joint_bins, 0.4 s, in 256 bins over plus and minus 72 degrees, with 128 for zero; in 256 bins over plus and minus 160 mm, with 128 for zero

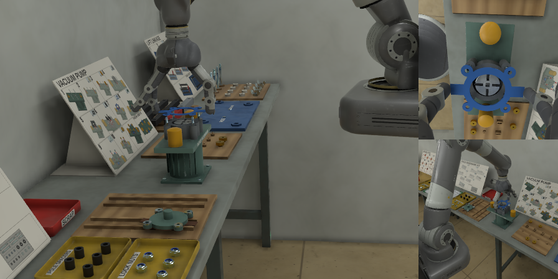R joints -23 24 -6 103 -14 62 -14, 566 164 190, 1 0 -100, 97 22 1, 121, tips 0 -74 176, 30 115 165, 0 70 178, -30 116 164. Torso joints 723. Base. Camera -161 1557 541, 41 -87 -27, -91 -41 -6

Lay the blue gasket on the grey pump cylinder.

129 130 128 129 130 124 129 177 128 128 128 128 128 128 128 128 128 128 128 128 128 128 128 128
